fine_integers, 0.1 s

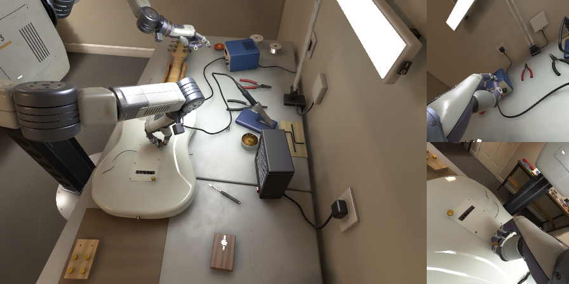R 478 6 82, 0 0 -100, -96 -28 0, 2, tips 13 38 124, 24 55 126, 6 55 124, -10 40 63, -21 39 57. L 430 464 138, 32 20 -93, -79 -48 -37, 0, tips 33 -78 94, 29 -110 121, 5 -40 64, -10 -37 59, -22 -37 54. Base. Camera 791 -405 716, -19 58 -79, 95 31 0
47779,625,8190,-25133,18841,-59,231,1347,3792,12405,2362,5539,12577,564,5508,12434,-985,3989,6303,-2097,3943,5676,43016,46444,13751,-24386,13666,-2648,0,3295,-7814,9445,2924,-11036,12103,532,-4039,6400,-1002,-3729,5898,-2194,-3716,5404,0,0,0

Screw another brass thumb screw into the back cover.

47621,598,8184,-18917,25062,-12,0,1726,5138,11943,2198,4767,12296,546,5161,12257,-989,3995,6094,-2052,3993,5481,42948,46435,13792,-24382,13659,-2647,0,3324,-7832,9478,2915,-11075,12074,530,-4040,6391,-1007,-3739,5884,-2170,-3703,5438,4,-11,-2
